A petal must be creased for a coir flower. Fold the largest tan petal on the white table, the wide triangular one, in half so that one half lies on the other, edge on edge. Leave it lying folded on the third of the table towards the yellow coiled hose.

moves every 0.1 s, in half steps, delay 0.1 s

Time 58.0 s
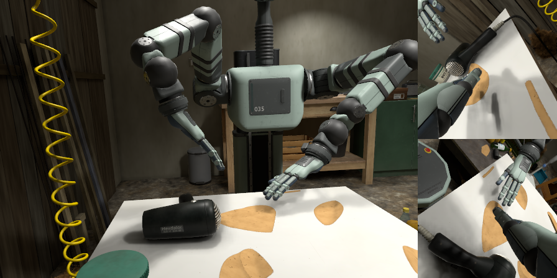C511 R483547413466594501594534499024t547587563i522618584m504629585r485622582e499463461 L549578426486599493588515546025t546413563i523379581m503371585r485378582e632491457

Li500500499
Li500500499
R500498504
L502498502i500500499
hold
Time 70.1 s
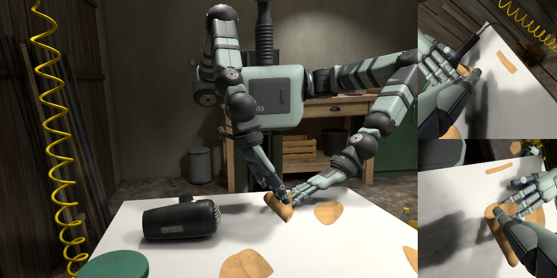C511 R520568410461587469586546521026t547587563i522621581m504629585r485622582e510462464 L562585427481598494594520527025t546413563i523379581m504371585r485379582e642498461

R496508500i501498502
R494514499
R494516497
R494516497i501498502
R494512497m498500499
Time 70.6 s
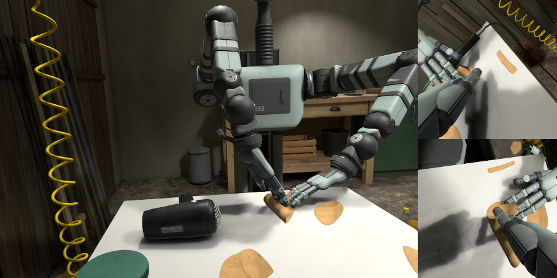C511 R520570410461587469586546521025t547587563i522621580m505629586r485622582e510463463 L562585427481598494594520527025t546413563i523379581m504371585r485379582e642498461

hold
hold
R498506500i501496504 Li500501501
Rm498500501 L506514503
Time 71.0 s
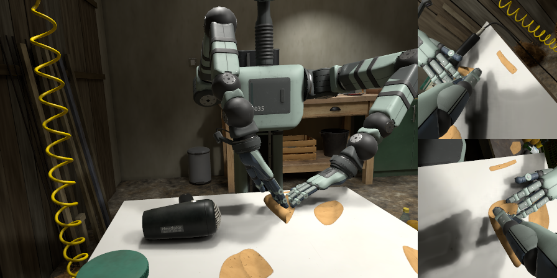C511 R519571409462587469587545522026t547587563i522622580m505629585r485622582e509464462 L562585427481598493594520527025t546413563i523379581m504371585r485379582e642498461

R498508500i502496504m497500501 L504502504
R498512500i502496505 L506490503
Rm497499501 L517486508m500517515
Rm497499501 L531488513
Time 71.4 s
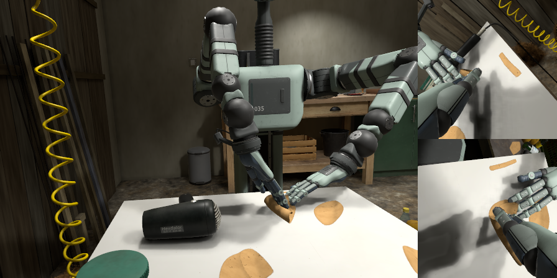C511 R519571409463587469587545522026t547587563i522622579m504630585r485622582e509464462 L563583427483598494595518527022t546413563i523380582m503377592r485379582e642496462

Ri503495506 L546492517m500509508
Ri503494507m497498502 L552490519m501506505
R494508501 L536478514m500502501
Rm497498502 L517466508m501498498
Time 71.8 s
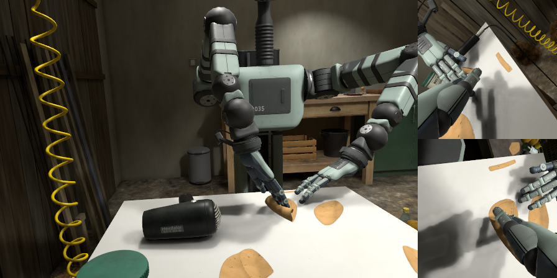C511 R520571409463588469587544522026t547587563i522621580m504629585r485622581e509464462 L572581430484599495595516528018t546413563i523380582m503385599r485379582e648492466

L502474502m500490491
Ri503494506 Lm500488488
Rm497498502 Lm500490490
Lm500494494
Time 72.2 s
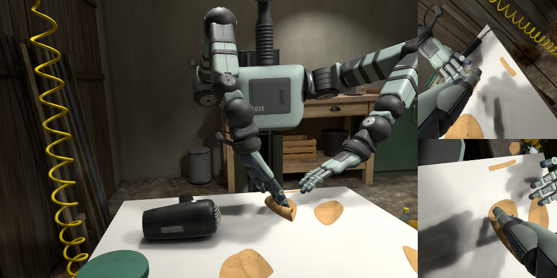C511 R520571409463588469587544522025t547587563i522621581m504629585r485622582e509464462 L573577431485599495595516527023t546413563i523380582m503375590r485379582e650489469

Ri504495506
hold
Ri504495505
Ri504495505 L496500500m500500499
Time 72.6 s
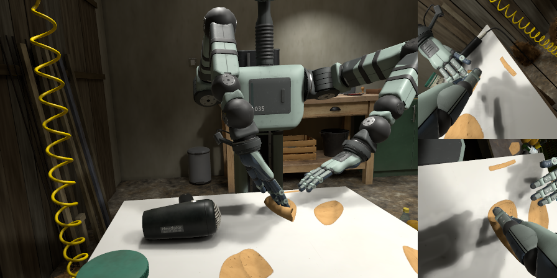C511 R520571409463588469587544522025t547587563i522621581m504629585r485622582e508464462 L573577431485599495595516527025t546413563i523380582m503371586r485379582e650489469

Ri504496504
Ri504495505 Lm500500499
hold
Ri504495505m496499502
L486502499
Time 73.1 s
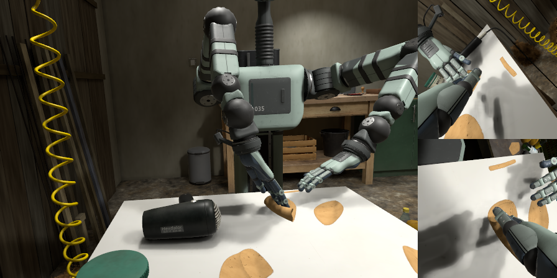C511 R520571409463588469587544522025t547587563i522620582m504629586r485622582e508464462 L573577431485599495595516527025t546413563i523380582m503371585r485379582e649489469

L466506498m500500501
Rm496499501 L451510495
Rm496501499 L451510495
Ri504495504 L461514496
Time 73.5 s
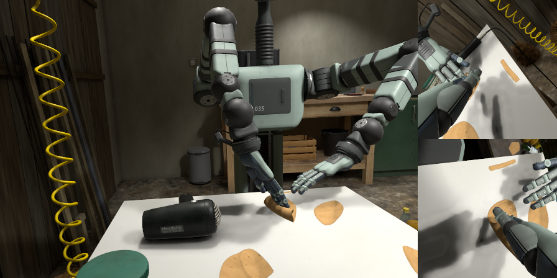C511 R520571409463588469587544522025t547587563i522620582m504629586r485622582e508464462 L567578430485599495595516527025t546413563i523380582m503371585r485379582e645490465

L476520496
Rm496500499 L490524497e493526489
Rm496500498 L498524498
L500524500
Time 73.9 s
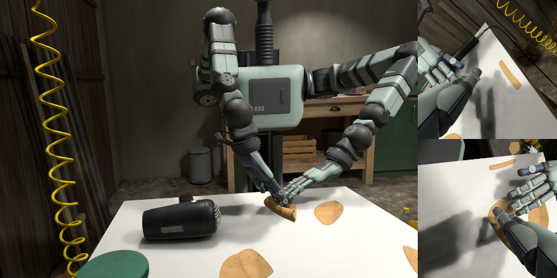C511 R519571409463588469587544521025t547587563i522620581m504629586r485622581e508464462 L561582429485599496595516527025t546413563i523380582m503371586r485379582e641493461

L500524502
Rm496501498 L502520502
R496510502i505496504m496501497
R494502503501502506500m496501497e502500502
